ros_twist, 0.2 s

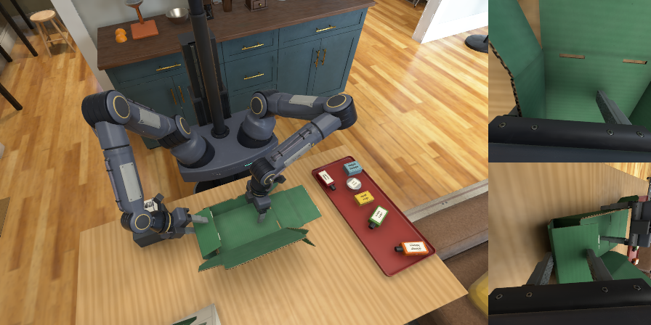R 420 -212 77, -1 67 -74, -1 74 67, 53. L 406 0 15, 3 -17 -99, 100 1 3, 87. Base. Camera 849 -153 901, -60 17 -78, 35 93 -6

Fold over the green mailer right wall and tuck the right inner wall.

right_twist: {linear: {x: -0.020, y: 0.088, z: 0.034}, angular: {x: -0.14, y: 0.01, z: 0.01}}
right_gripper: {position: 0.051}
left_twist: {linear: {x: 0.000, y: 0.000, z: 0.000}, angular: {x: 0.00, y: 0.00, z: 0.00}}
left_gripper: {position: 0.088}
cmd_vel: {linear: {x: 0.000, y: 0.000}, angular: {z: 0.00}}
